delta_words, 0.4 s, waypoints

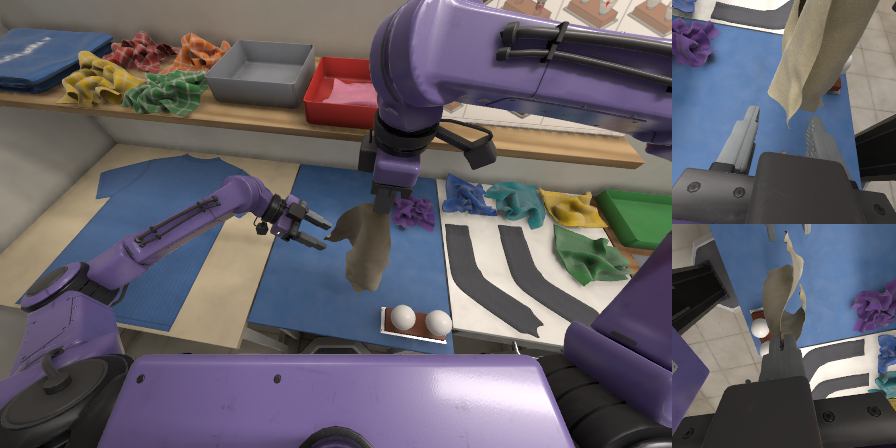R 77 293 228, 0 100 0, 20 0 98, 2. L -33 495 282, 80 58 -17, -20 0 -98, 50. Base. Head 0 57. Camera 695, 0 84 54, 100 0 0

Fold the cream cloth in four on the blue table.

R right 0 tipaway 0 open 1 L right 14 down 7 near 2 tipaway 0 B500500500 E501500
